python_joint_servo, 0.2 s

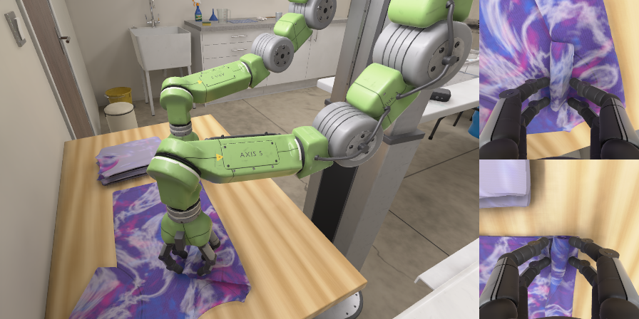R joints -13 -38 77 43 150 99 -24, 406 -121 23, 1 0 -100, -99 -11 -1, 30, tips 19 -23 147, 18 23 147, -18 23 147, -18 -23 147. L joints -2 -15 40 70 38 -116 16, 446 185 22, 0 0 -100, -91 42 0, 30, tips 19 23 147, 18 -23 147, -18 -23 147, -18 22 147. Torso joints 800. Base. Camera 465 533 518, -28 -78 -57, -94 33 1
right.servo_j([-0.231, -0.657, 1.350, 0.757, 2.610, 1.731, -0.415])
right.gripper.move(0.030)
right.move_thumb(0.019, -0.023, 0.147)
right.move_index(0.018, 0.023, 0.147)
right.move_middle(-0.018, 0.023, 0.147)
right.move_ring(-0.018, -0.023, 0.147)
left.servo_j([-0.038, -0.270, 0.694, 1.225, 0.668, -2.018, 0.281])
left.gripper.move(0.030)
left.move_thumb(0.019, 0.023, 0.147)
left.move_index(0.018, -0.023, 0.147)
left.move_middle(-0.018, -0.023, 0.147)
left.move_ring(-0.018, 0.022, 0.147)
torso.move(0.800)
base.move(0.000, 0.000, 0.000)

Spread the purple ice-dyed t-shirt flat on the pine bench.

right.servo_j([-0.229, -0.663, 1.355, 0.761, 2.608, 1.736, -0.418])
left.servo_j([-0.037, -0.271, 0.696, 1.226, 0.670, -2.021, 0.282])
left.move_ring(-0.018, 0.023, 0.147)
